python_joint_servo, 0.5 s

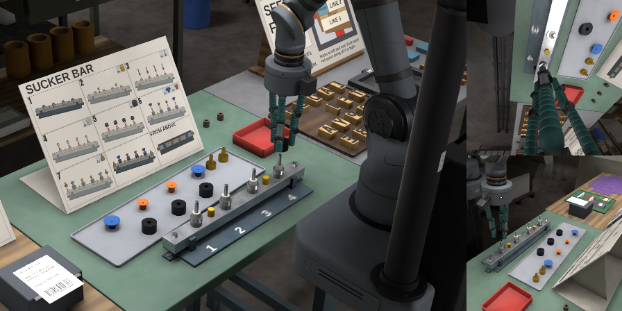R joints 56 -50 19 124 -12 44 -164, 439 -160 143, -1 0 -100, 55 84 -1, 31. Torso joints 823. Camera -469 1065 1046, 55 -64 -53, -74 -67 5
arm.servo_j([0.977, -0.878, 0.324, 2.161, -0.205, 0.774, -2.861])
arm.gripper.move(0.031)
torso.move(0.823)

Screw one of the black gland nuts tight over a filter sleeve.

arm.servo_j([0.978, -0.880, 0.340, 2.169, -0.198, 0.745, -2.850])
arm.gripper.move(0.022)
